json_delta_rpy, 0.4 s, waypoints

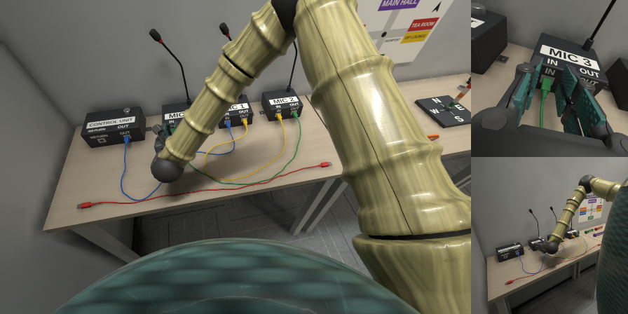R 683 221 70, 93 18 -33, 19 -98 0, 31. Base. Camera 125 -1 635, 61 -1 -79, -1 -100 0

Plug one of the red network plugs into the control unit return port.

{"arm": {"position": {"x": -82.9, "y": 57.9, "z": 29.1}, "rotation": {"roll": -0.7, "pitch": 2.7, "yaw": 26.4}, "grip": 0.45}, "base": {"forward": 0.2, "left": 0.0, "turn_left": 0.0}}
